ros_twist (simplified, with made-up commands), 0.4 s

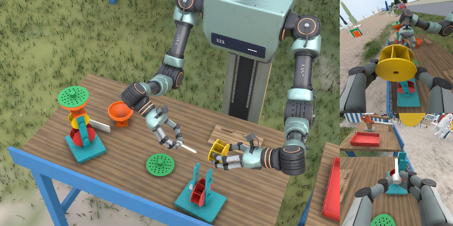R 584 -41 1013, 17 85 -51, 98 -9 17, 11, tips 0 -15 145, 12 14 147, -12 13 147. L 637 139 1108, 2 -92 -38, -96 8 -25, 51, tips 0 38 145, 12 -25 146, -12 -34 146. Base. Camera 1436 380 2153, -61 -32 -72, -46 89 -1

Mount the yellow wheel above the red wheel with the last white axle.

right_twist: {linear: {x: 0.000, y: 0.001, z: -0.057}, angular: {x: 0.00, y: 0.00, z: 0.00}}
right_gripper: {position: 0.000}
right_thumb: {thumb_x: 0.000, thumb_y: 0.000, thumb_z: 0.000}
right_index: {index_x: 0.000, index_y: 0.000, index_z: 0.000}
right_middle: {middle_x: 0.000, middle_y: 0.000, middle_z: 0.000}
left_twist: {linear: {x: 0.001, y: 0.002, z: -0.058}, angular: {x: 0.00, y: 0.00, z: 0.00}}
left_gripper: {position: 0.036}
left_thumb: {thumb_x: 0.000, thumb_y: 0.000, thumb_z: 0.000}
left_index: {index_x: 0.000, index_y: 0.000, index_z: 0.000}
left_middle: {middle_x: 0.000, middle_y: 0.000, middle_z: 0.000}
cmd_vel: {linear: {x: 0.000, y: 0.000}, angular: {z: 0.000}}
